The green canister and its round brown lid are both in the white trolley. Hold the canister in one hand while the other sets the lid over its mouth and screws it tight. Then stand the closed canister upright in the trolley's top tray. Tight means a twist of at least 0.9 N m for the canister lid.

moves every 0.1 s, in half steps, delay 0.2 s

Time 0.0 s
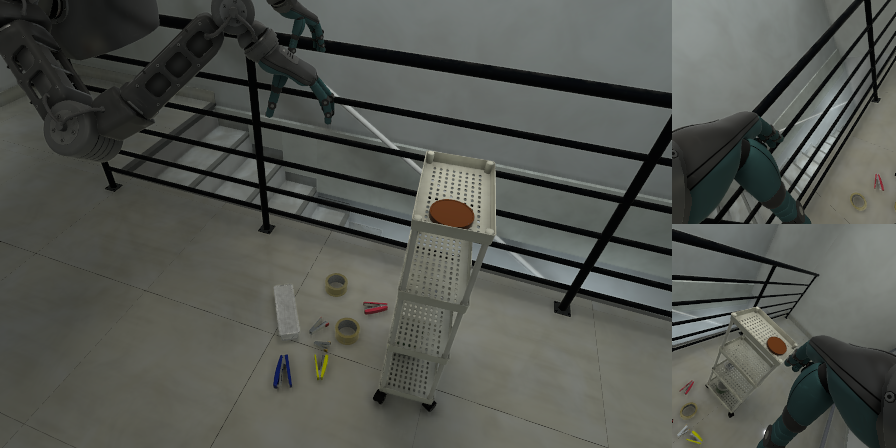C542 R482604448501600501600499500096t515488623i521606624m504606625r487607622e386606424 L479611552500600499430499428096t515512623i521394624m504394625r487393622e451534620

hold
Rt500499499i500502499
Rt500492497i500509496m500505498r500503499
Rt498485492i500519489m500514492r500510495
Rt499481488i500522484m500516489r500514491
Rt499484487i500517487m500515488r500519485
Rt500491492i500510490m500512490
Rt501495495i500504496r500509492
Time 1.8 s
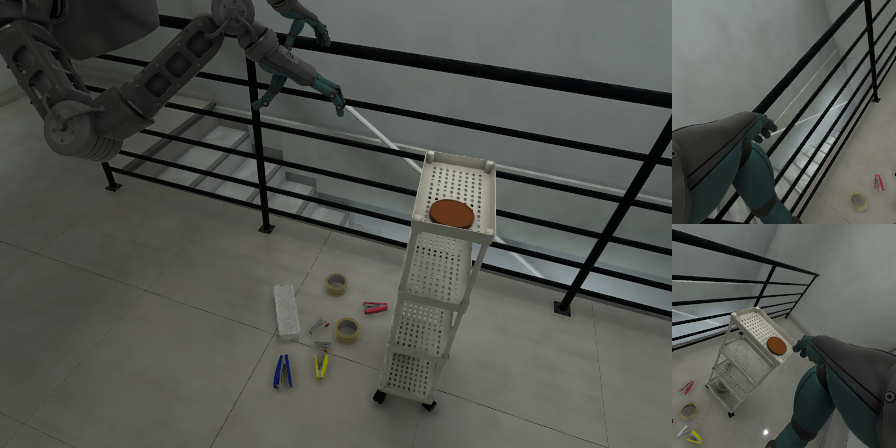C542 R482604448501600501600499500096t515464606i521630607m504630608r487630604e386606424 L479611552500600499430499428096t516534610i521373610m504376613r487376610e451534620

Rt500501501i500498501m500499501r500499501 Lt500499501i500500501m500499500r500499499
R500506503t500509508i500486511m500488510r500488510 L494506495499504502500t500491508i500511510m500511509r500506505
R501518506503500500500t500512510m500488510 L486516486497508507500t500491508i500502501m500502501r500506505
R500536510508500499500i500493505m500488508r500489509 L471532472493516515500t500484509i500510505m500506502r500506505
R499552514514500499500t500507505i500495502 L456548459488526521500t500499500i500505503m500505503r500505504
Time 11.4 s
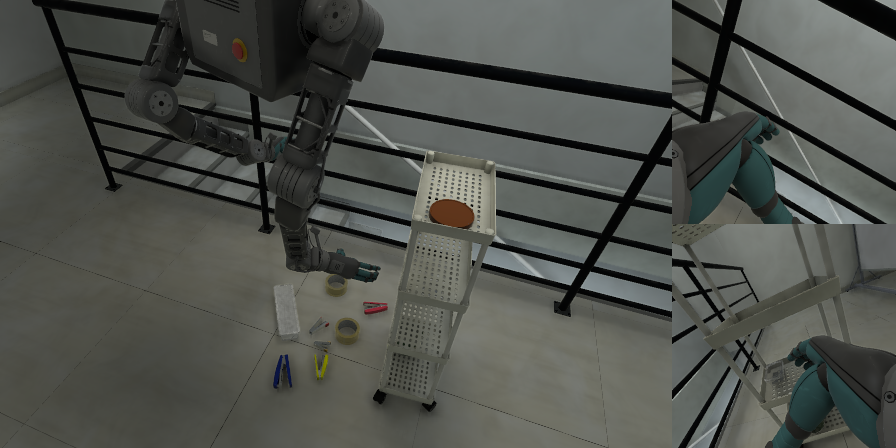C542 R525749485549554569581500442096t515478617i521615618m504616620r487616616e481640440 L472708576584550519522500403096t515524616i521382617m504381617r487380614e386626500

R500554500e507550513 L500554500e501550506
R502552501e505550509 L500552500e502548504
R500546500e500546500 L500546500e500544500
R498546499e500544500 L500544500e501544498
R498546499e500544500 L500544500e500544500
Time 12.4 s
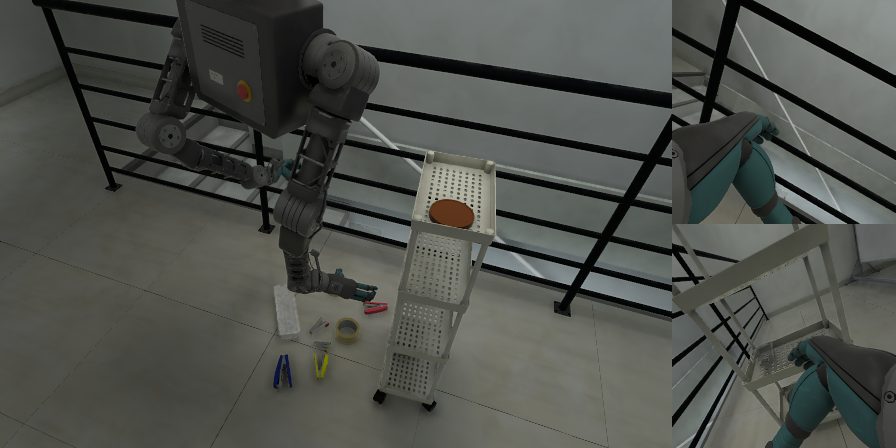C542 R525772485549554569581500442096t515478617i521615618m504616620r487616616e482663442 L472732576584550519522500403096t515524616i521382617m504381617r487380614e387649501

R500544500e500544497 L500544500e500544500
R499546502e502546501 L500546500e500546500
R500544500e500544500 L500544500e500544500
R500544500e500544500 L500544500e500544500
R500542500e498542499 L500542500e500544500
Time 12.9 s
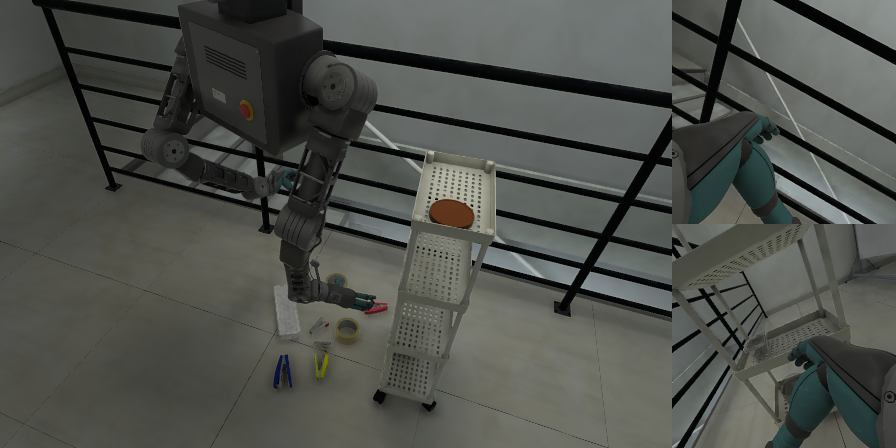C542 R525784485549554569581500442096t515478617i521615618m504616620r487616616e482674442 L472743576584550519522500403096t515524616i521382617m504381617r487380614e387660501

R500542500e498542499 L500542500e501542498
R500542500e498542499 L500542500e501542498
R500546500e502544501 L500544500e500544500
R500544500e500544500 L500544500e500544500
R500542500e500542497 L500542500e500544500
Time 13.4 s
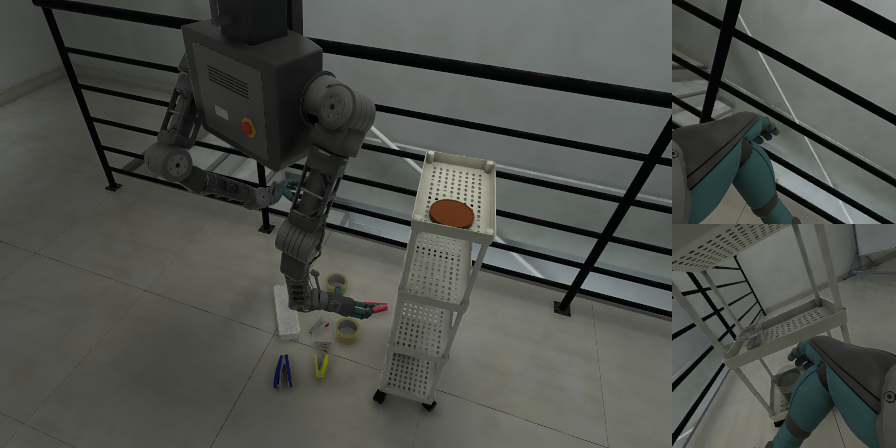C542 R525795485549554569581500442096t515478617i521615618m504616620r487616616e482685442 L472754576584550519522500403096t515524616i521382617m504381617r487380614e387671501

R500544500e500544500 L500544500e500544500
R500544500e498544499 L500544500e500544500
R500544500e498544499 L500544500e500544500
R500544500e500544497 L500542500e500544500
R500546500e502546501 L500546500e500546500
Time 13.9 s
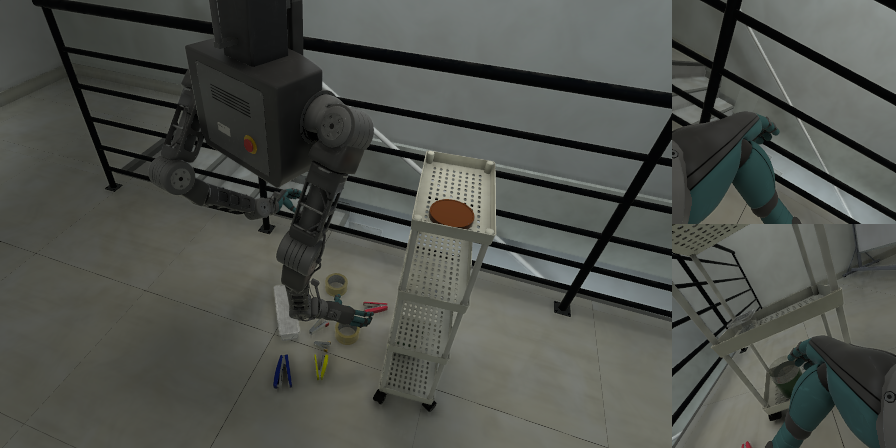C542 R525806485549554569581500442096t515478617i521615618m504616620r487616616e482697442 L472765576584550519522500403096t515524616i521382617m504381617r487380614e387682501

R500544500e500544500 L500546500e500546500
R500544500e500544500 L500546500e500544500
R500544500e500544500 L500544500e500544500
R500544500e500544500 L500544500e500544500
R500544500e498544499 L500542500e500544500
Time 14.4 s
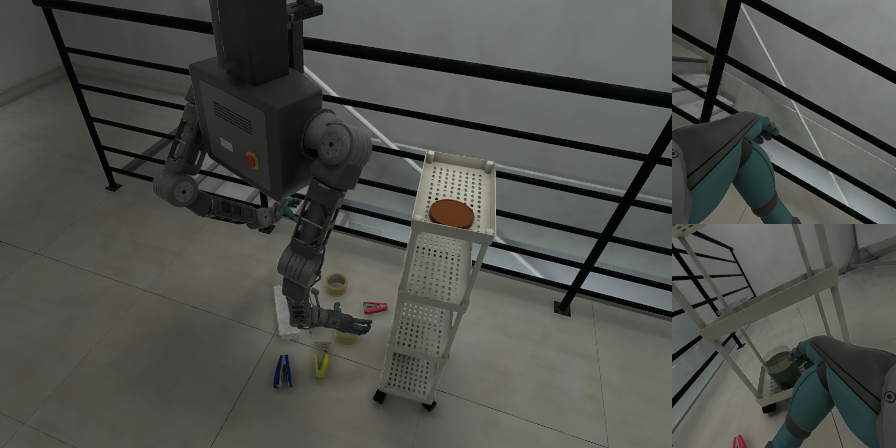C542 R525817485549554569581500442096t515478617i521615618m504616620r487616616e482708442 L472777576584550519522500403096t515524616i521382617m504381617r487380614e387693501

R500544500e498544499 L500544500e500544500
R500542500e498542496 L500542500e500544497
R500536500e495540491 L500538500e499540494
R500530500e491534485 L500528500e499534492
R498522499e495524491 L500522500e499524494
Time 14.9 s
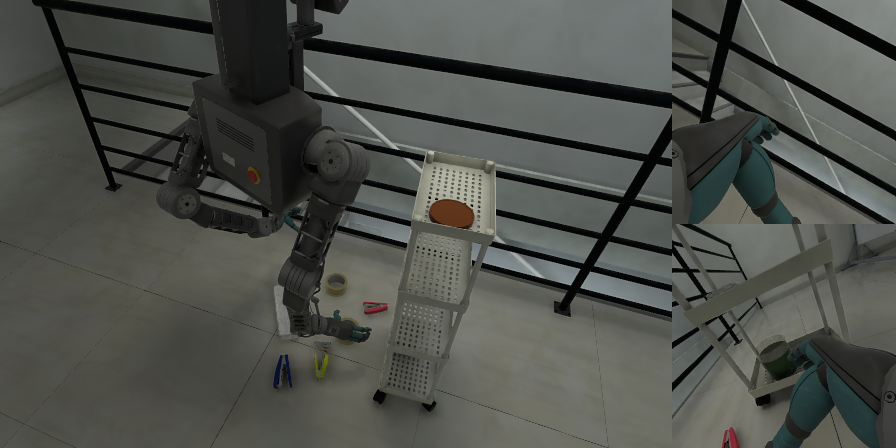C542 R525828485549554569581500442096t515478617i521615618m504616620r487616616e482719442 L472787576584550519522500403096t515524616i521382617m504381617r487380614e386704501

R500514500e500514497 L500514500e498514499
R500506500 L500506500
hold
hold
hold
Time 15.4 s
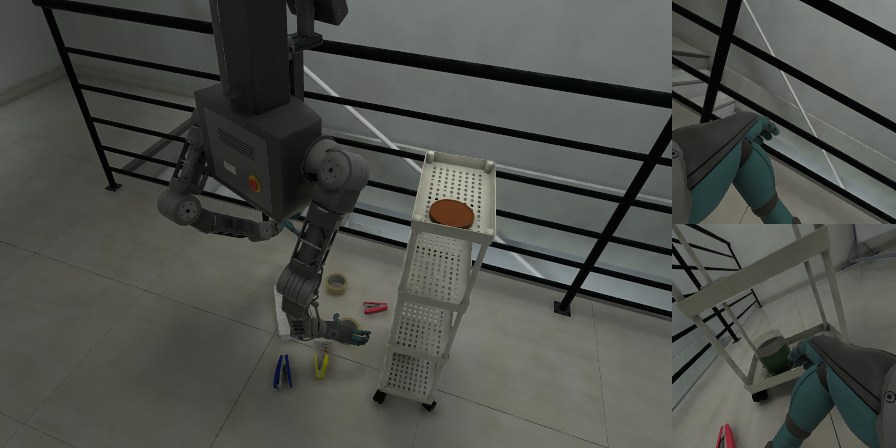C542 R525832485549554569581500442096t515478617i521615618m504616620r487616616e481724440 L472791576584550519522500403096t515524616i521382617m504381617r487380614e386710500

R501500498
R510502498
R521504494
R537506489
R551508485500502500500
R564510482
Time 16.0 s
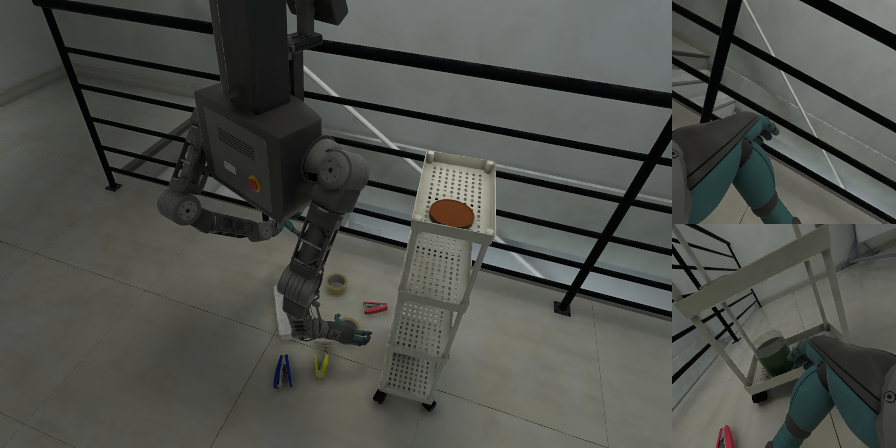C542 R526832484549554569581500442096t515478617i521615618m504616620r487616616e482724440 L472791576584550519522500403096t515524616i521382617m504381617r487380614e386710500

R569510479500504500500
R570510477
R569510479
R572512478498502499500
R570512480
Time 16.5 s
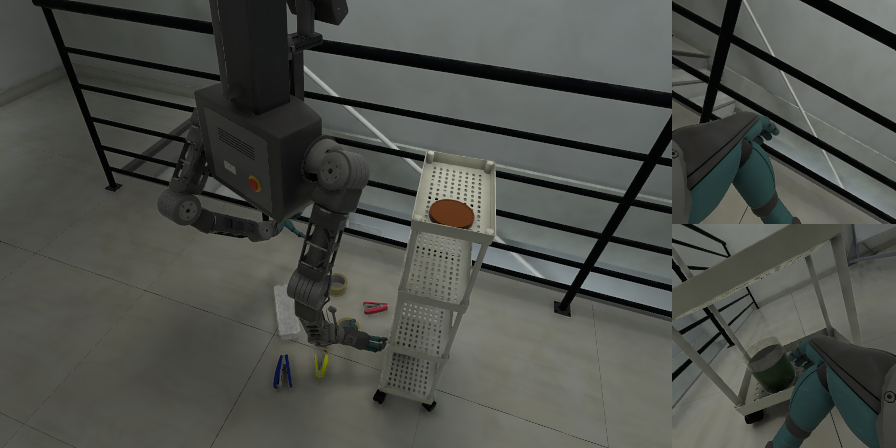C542 R542834480550554568580500440096t515478617i521615618m504616620r487616616e488726438 L472791576584550519522500403096t515524616i521382617m504381617r487380614e386710500

R567510485499502502500
R560508487
R544506490500502500500
R529506493
R513504497
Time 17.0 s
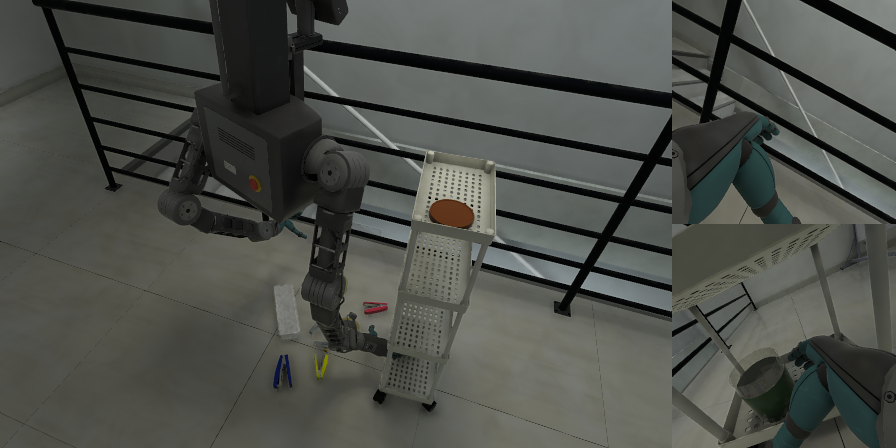C542 R559837475551554567580500439096t515478617i521615618m504616620r487616616e498728439 L472791576584550519522500403096t515524616i521382617m504381617r487380614e386710500

hold
R500500500
hold
hold
R510502500
R519502502
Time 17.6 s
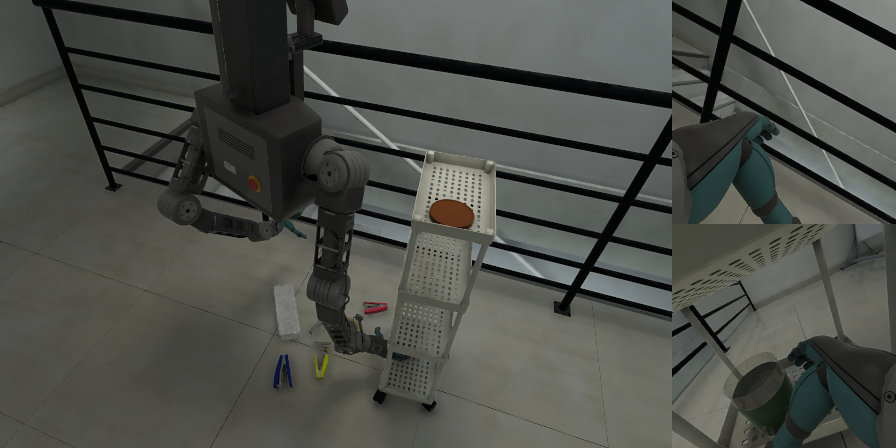C542 R563837474551554567579500439096t515478617i521615618m504616620r487616616e500729441 L472791576584550519522500403096t515524616i521382617m504381617r487380614e386710500

R536504506
R548504508499500502500
R553504514
R547506518
R538508523500498500500
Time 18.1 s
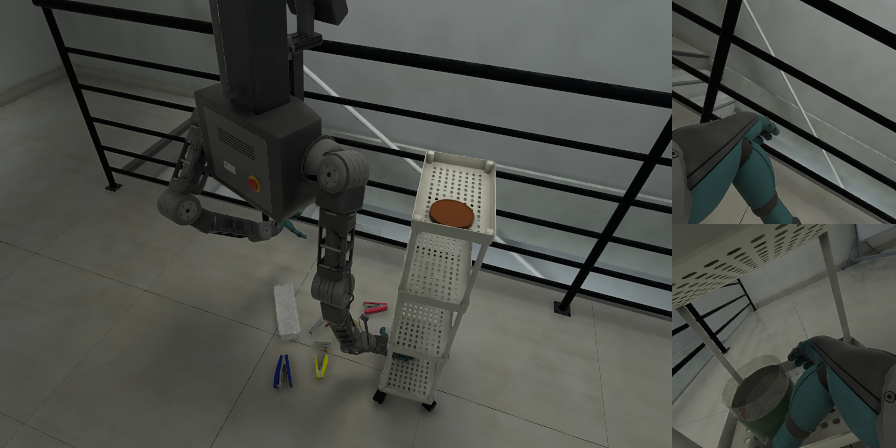C542 R569838475551554567579500439096t515478617i521615618m504616620r487616616e504730443 L472791576584550519522500403096t515524616i521382617m504381617r487380614e386710500

R525508526
R515506523
R507504513
R503504505
R500502500
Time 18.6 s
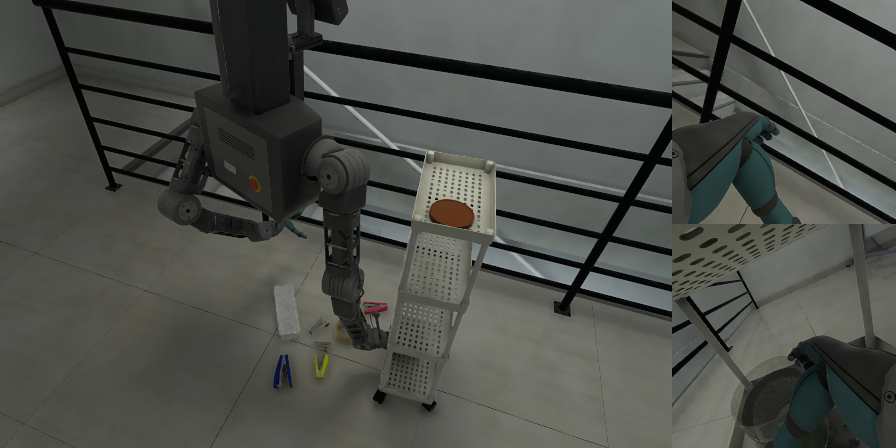C542 R578839480551554567580500440096t515478617i521615618m504616620r487616616e511731449 L472791576584550519522500403096t515524616i521382617m504381617r487380614e386710500

hold
hold
hold
Rt500509505i500489506m500488505r500487505
Rt500511506
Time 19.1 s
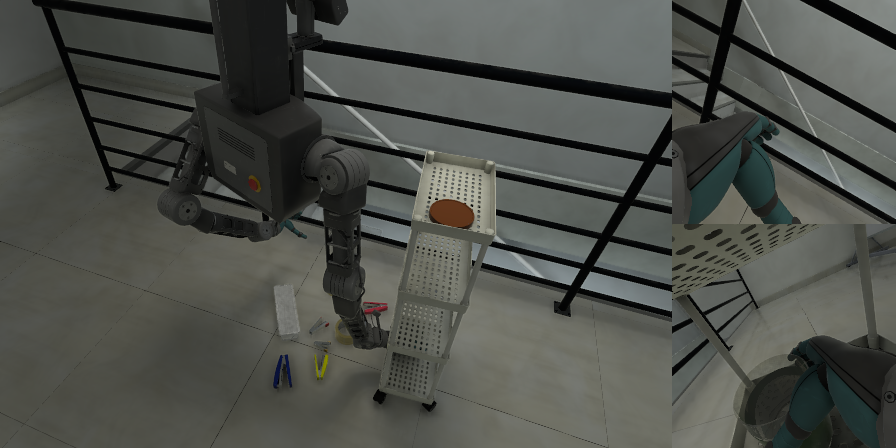C542 R578840481551555567580500440096t515478617i521615618m504616620r487616616e511731450 L472791576584550519522500403096t515524616i521382617m504381617r487380614e386710500

Ri500489506m500488504r500489504
Rt500510503i500490502m500491501r500490501
Rt500499500i500502499m500487501r500487500
Rm500488500r500488500
Rt500505501i500494501m500499500r500498500
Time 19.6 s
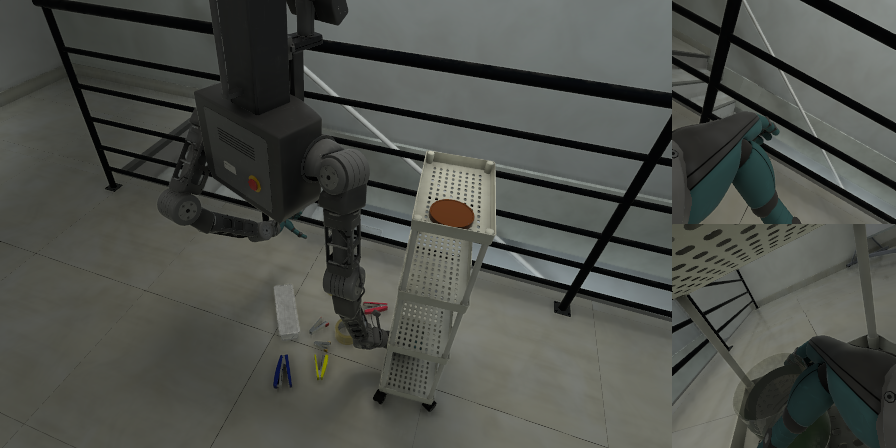C542 R578840481551555567580500440096t515488623i521602625m504600625r487599621e511731450 L472791576584550519522500403096t515524616i521382617m504381617r487380614e386710500

Rt500521505i500485504m501500500r500503500
Rt500532505i499481503m500497500
Ri499485503m500493501r500496501
Rt500529504i499479501m500487500
Rt500527504
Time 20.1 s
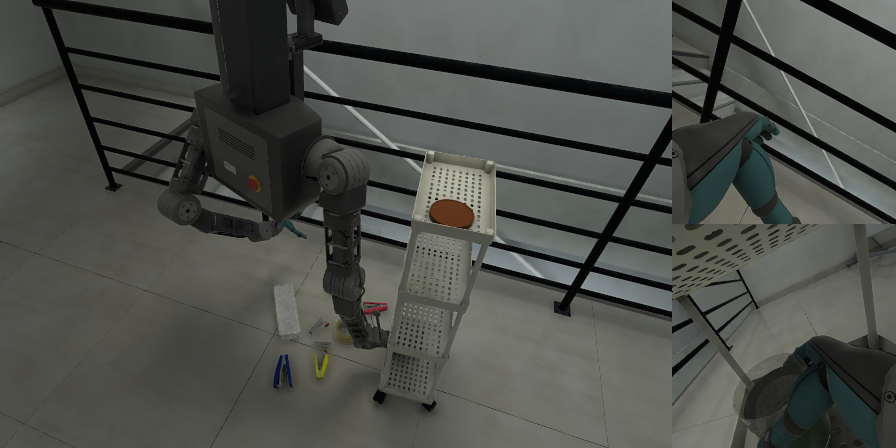C542 R578840481551555567580500440093t515492624i521600625m504599625r487597621e511731450 L472791576584550519522500403096t515524616i521382617m504381617r487380614e386710500

hold
Ri500483502r501498500
hold
hold
R500496500
R501490498
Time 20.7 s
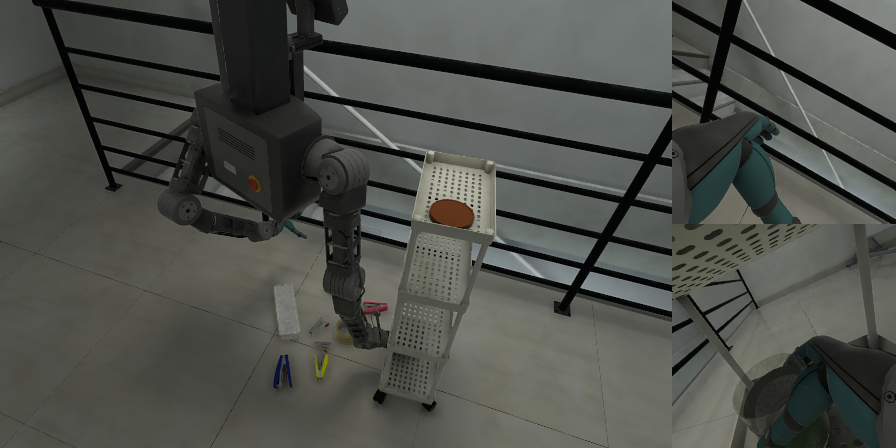C542 R578840481551555567580500440093t515491624i521599625m504598625r488595622e511731450 L472791576584550519522500403096t515524616i521382617m504381617r487380614e386710500

R501480493
R498472490t498528504i499481502r500497500
R490462487
R480458486e458478437
R463454488e451474440
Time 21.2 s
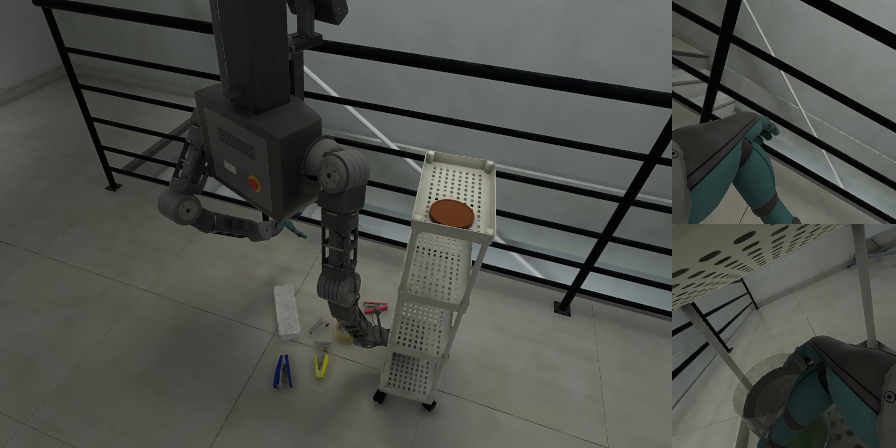C542 R578836480550555567580500440093t515490624i521599625m504598625r488596622e507730444 L472791576584550519522500403096t515524616i521382617m504381617r487380614e386710500

R448454491e445472447
R429458499e439470458
R415464506e455472461
R403472514e472474464
R402476516e483480470
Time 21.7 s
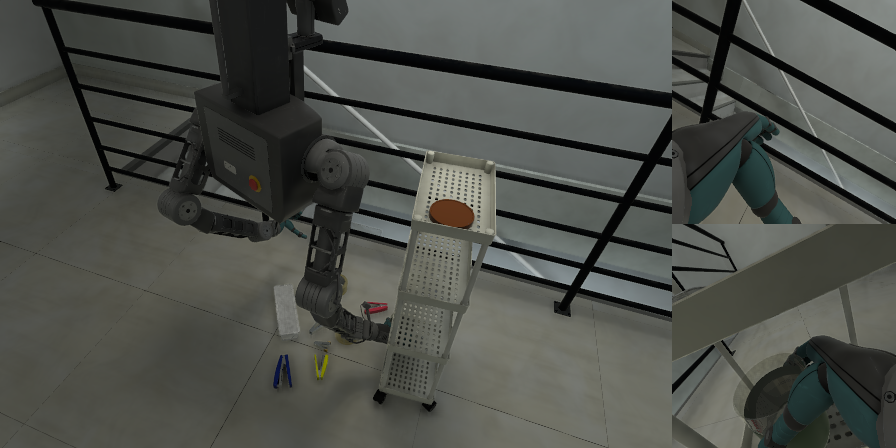C542 R566825478550555567580500440094t514490624i521599625m504599625r487596621e494723430 L472791576584550519522500403096t515524616i521382617m504381617r487380614e386710500

R401482517e481486482
R402486519e482490490
R401490517t501529504e481494498
R405492515e476496504
R424496511
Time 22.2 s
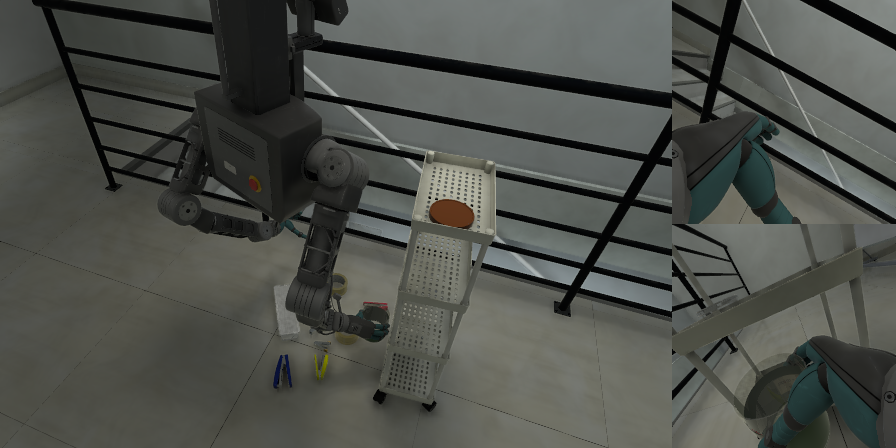C542 R541819482550555567580500440094t514490624i521599625m504599625r487596621e488718423 L472791576584550519522500403096t515524616i521382617m504381617r487380614e386710500

R448498507
R476498504
hold
hold
hold
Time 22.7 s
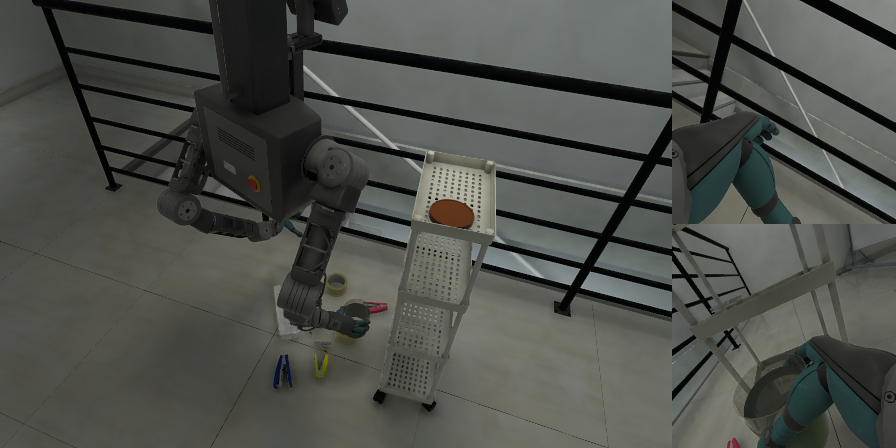C542 R526819484550555567580500440092t515492624i521599625m504599625r487596621e483717425 L472791576584550519522500403096t515524616i521382617m504381617r487380614e386710500

Rt499527504r500496501
B499500498
B499500492
Rt499528504i500481502m501488500r500498500 B500501484
B500501474
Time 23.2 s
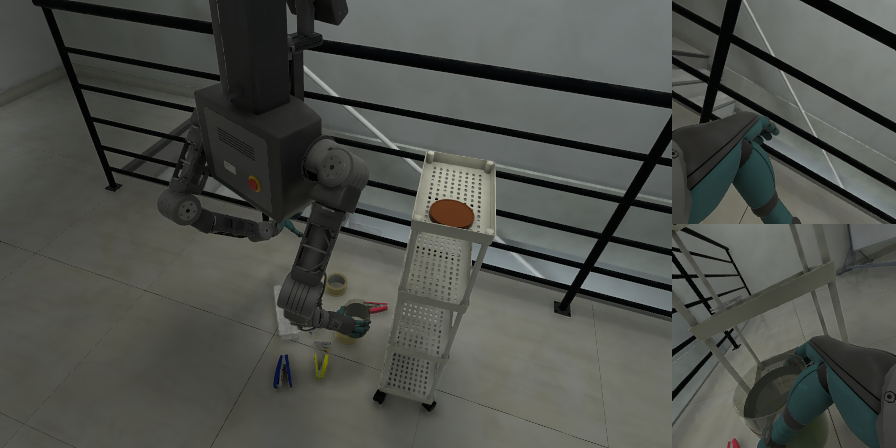C542 R526819484551555567580500440094t515490624i521599625m504599625r487595622e482717424 L472791576584550519522500402096t515524616i521382617m504381617r487380614e386710500

R500500503 B500501465
B500501456
B499501448
B499501441
B499501434
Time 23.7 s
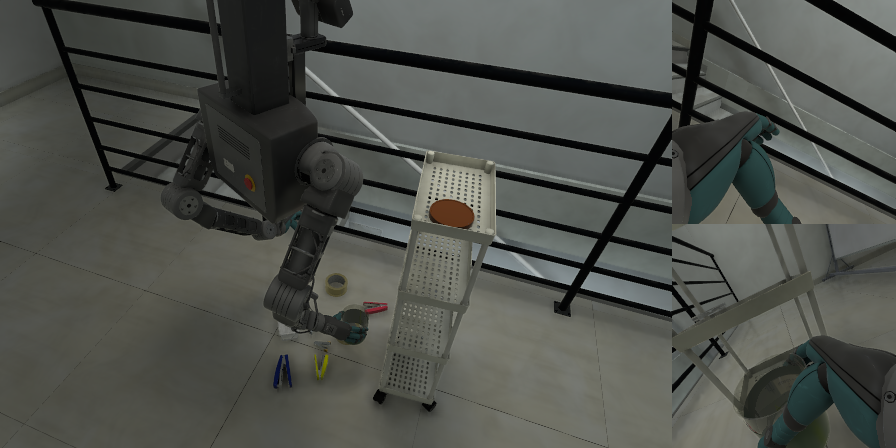C542 R524819476558555561572500431093t515491624i521599625m504599625r487596622e475717422 L480791574586550509511500401096t515524616i521382617m504381617r487380614e386710507

B499501428
B499502423
B499502419
B498502416
B498502413
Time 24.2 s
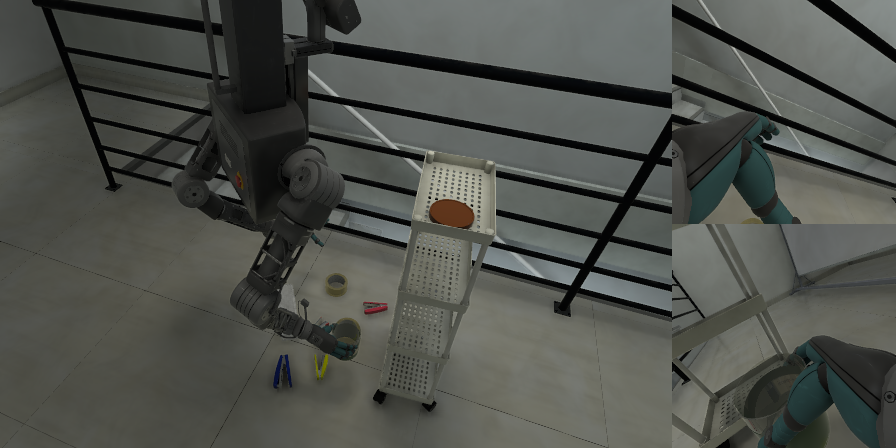C542 R515819460571555545553500416093t515491624i521599625m504599625r487596622e455717420 L497791565586550488487500401096t515524616i521382617m504381617r487380614e389710522

B498502411
B498501411
B498501412
B498501413
B498501416
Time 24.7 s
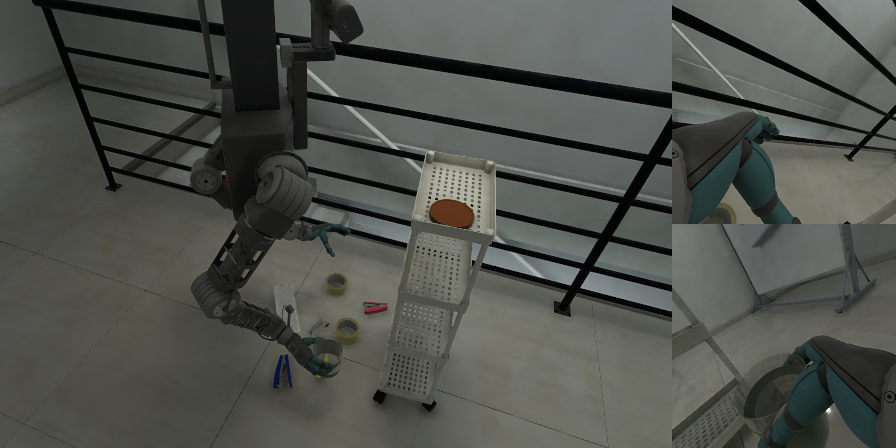C542 R498819444581555521525500403093t515491624i521599625m504599625r487596622e429717423 L513791550578550463457500410096t515524616i521382617m504381617r487380614e397710541

B498501419
B498501424
B498501429
B498501435
B499500442
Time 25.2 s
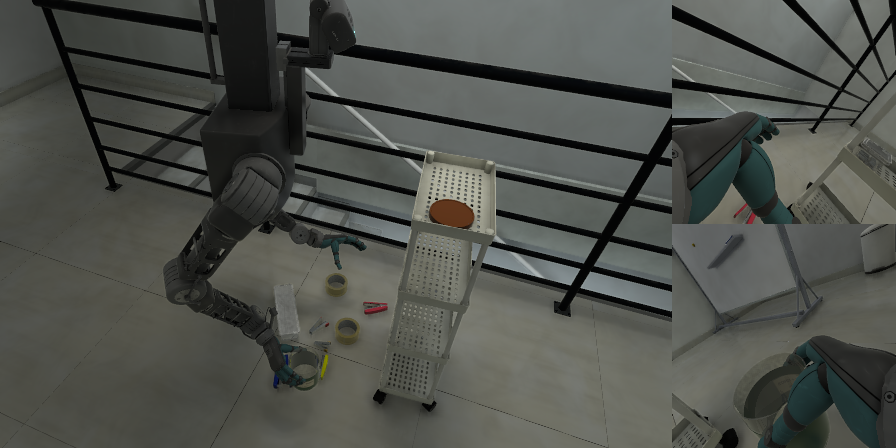C542 R479819433584555498497500400093t515491624i521599625m504599625r487596622e407717433 L523791531564550442433500425096t515524616i521382617m504381617r487380614e410710555

B499500449
R501500498499500502500 B499500457
B499500466
B499500475
B500500484
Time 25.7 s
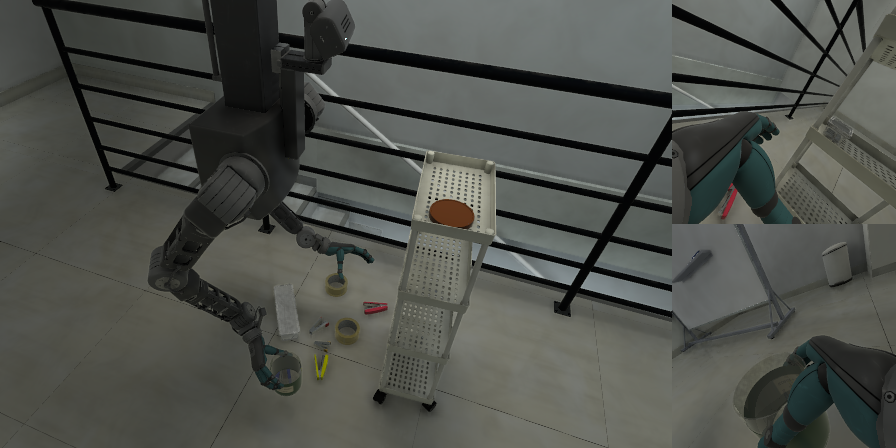C542 R466819429582555482479500402093t515491624i521599625m504599625r487596622e394717444 L527791517553550431421500439096t515524616i521382617m504381617r487380614e421710563

hold
hold
hold
hold
Rt499526504i499480502m500487500r501496500
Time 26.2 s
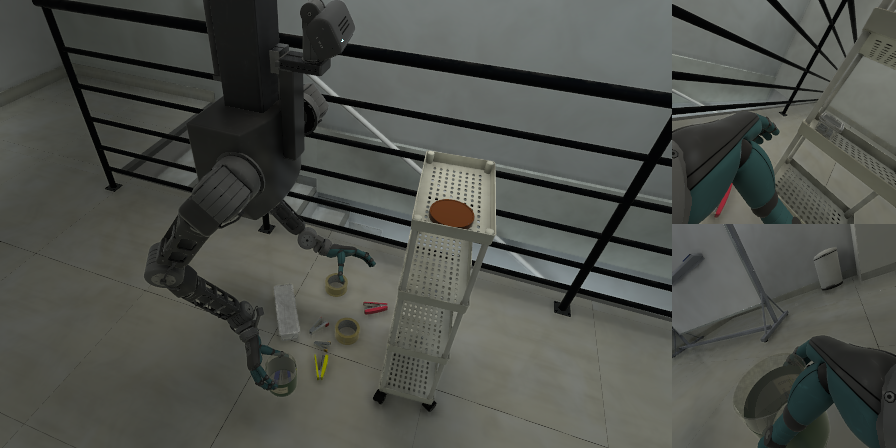C542 R463819429581555479475500403093t515491624i521599625m504599625r487596622e391717447 L527791514550550429418500442096t515524616i521382617m504381617r487380614e424710564

hold
hold
hold
R500498500 L500498500
R500494500e500494500 L500494500e500494500
R500486500e500486500 L500486500e500486500
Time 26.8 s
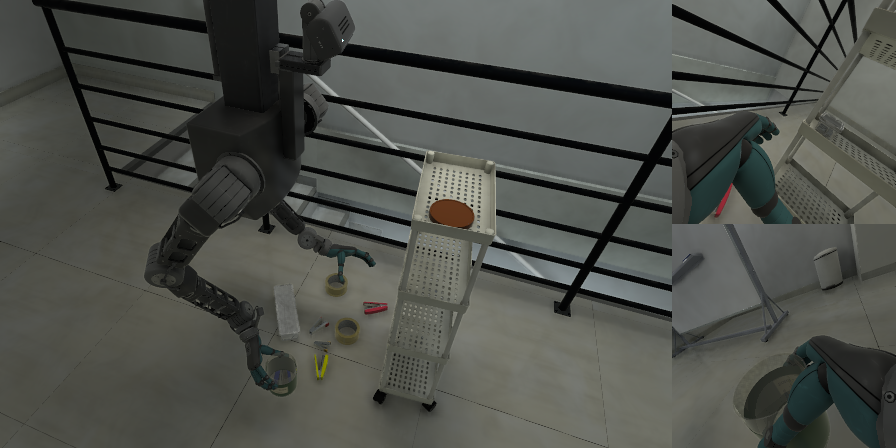C542 R463819429581555479475500403094t514490624i521598625m504598625r488595621e391717447 L527791514550550429418500442096t515524616i521382617m504381617r487380614e424710564

R500478500e500476500 L500478500e500478500
R500470500e500470500 L500470500e500470500
R500464500e500462500 L500464500e500462500
R500456500e500456500 L500456500e500456500
R500450500e497452500 L500450500e498452499
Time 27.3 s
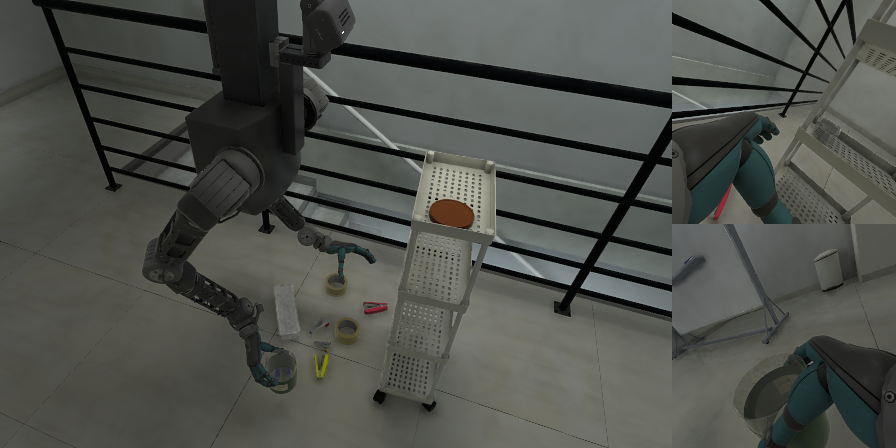C542 R463813429581555479475500403094t514490624i521598625m504598625r488595621e391713447 L527786514550550429418500442096t515524616i521382617m504381617r487380614e423706564

R500444500t500527504i500481502m501488500r500497500e493448499 L500444500e496448499
R498446499e493450499 L500448500e496450499
R498452499e497454500 L500454500e500454500
R500454500e500456500 L500454500e500456500
R502454501t500526504r500496501e500456500 L500454500e500454500
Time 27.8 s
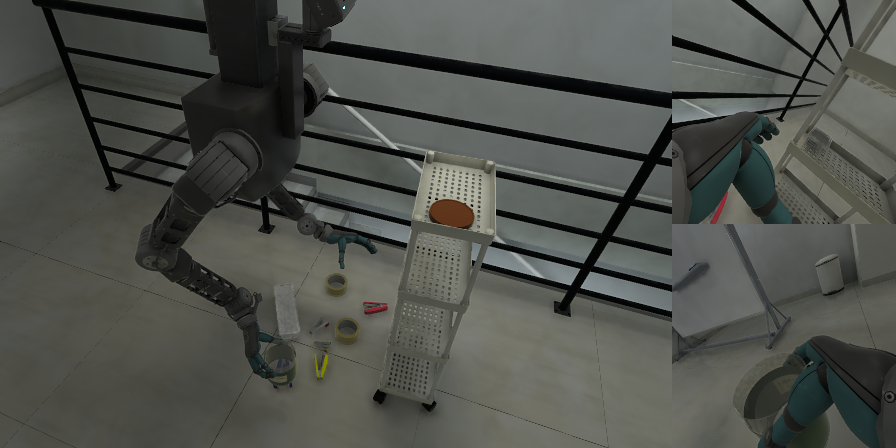C542 R463801429581555479475500403092t514491624i521598625m504598625r488595621e389701447 L527773514550550429418500442096t515524616i521382617m504381617r487380614e423694564

R502454501e500454500 L500454500e500454500
R500454500e500454500 L500454500e500454500
R498456499e503456500 L500456500e502456501
R498456499t501526504m500488500r500497500e500456500 L500456500e502456501
R500456500e500456500 L500458500e502456501
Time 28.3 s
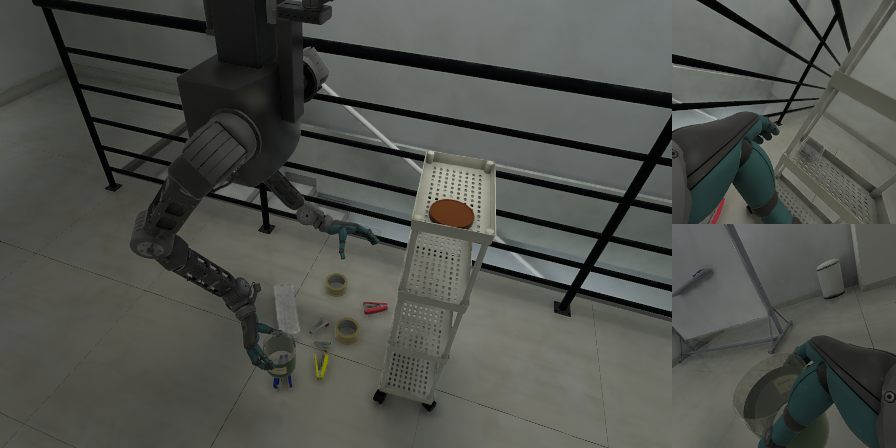C542 R463789429581555479475500403093t514490624i521598625m504598625r487595622e389690447 L527762514550550429418500442096t515524616i521382617m504381617r487380614e423682564

R500458500e502456501 L500456500e500456500
R500456500e500456500 L500454500e500454500
R501456498e500456500 L500454500e500456500
R500456500e500456500 L500458500e500456500
R500458500e503456500 L500460500e503458500
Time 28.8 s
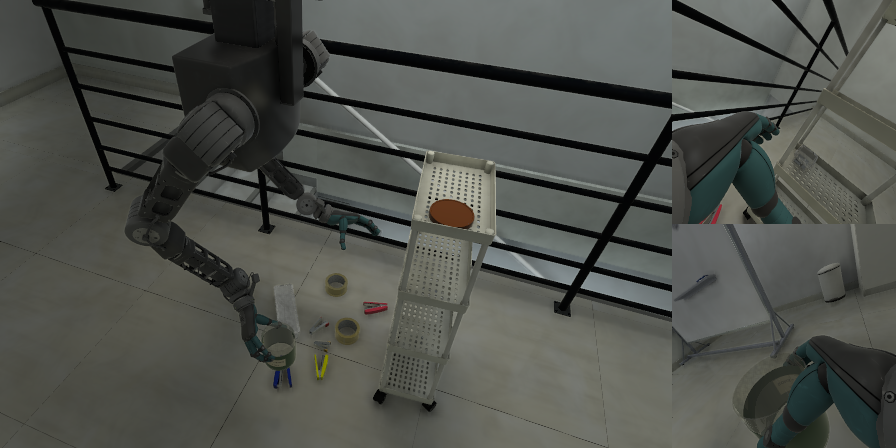C542 R463778429581555479475500403093t515491624i521598625m504598625r487595622e389678447 L527750514550550429418500442096t515524616i521382617m504381617r487380614e423671564

R500454500e500454500 L500454500e500454500
R500454500e500454500 L500454500e500454500
R500452500e498454499 L500454500e500454500
R500456500e500456500 L500456500e500456500
R500454500e498456499 L500454500e500456500
